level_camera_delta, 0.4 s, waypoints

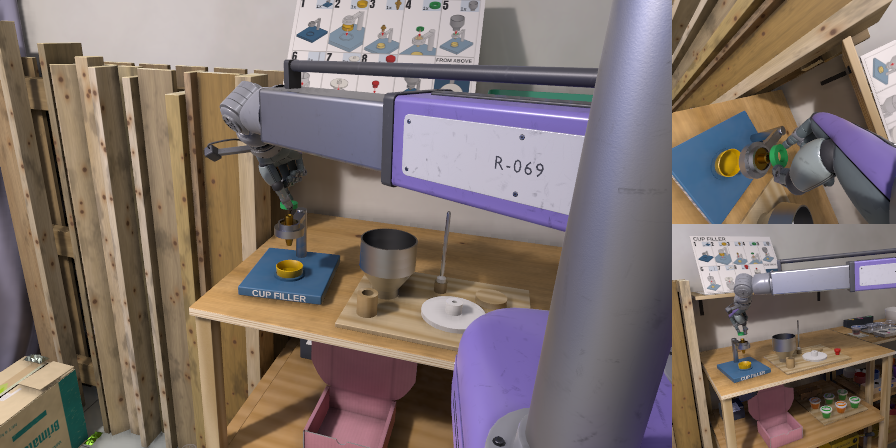R -86 313 932, 34 94 1, 0 0 100, 6, tips 13 37 122, 15 82 123, 6 34 79, -8 30 71, -18 31 64. Camera 1300, 1 36 93, 100 -3 0

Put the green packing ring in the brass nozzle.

R502520501503500499494t500504499i500496501m500500500r500500500l501500500
